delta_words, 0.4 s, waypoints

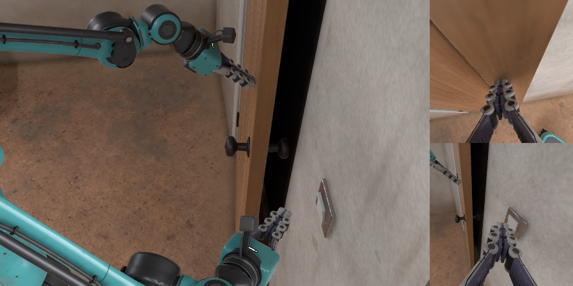R 130 941 542, 48 38 80, 86 1 -52, 0. L 84 992 923, 70 71 8, 11 0 -99, 0. Camera 2261, 1 80 60, 100 -1 0

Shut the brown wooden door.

R right 10 down 29 away 31 tipnear 12 cw 14 tipleft 5 L right 58 near 4 tipaway 0
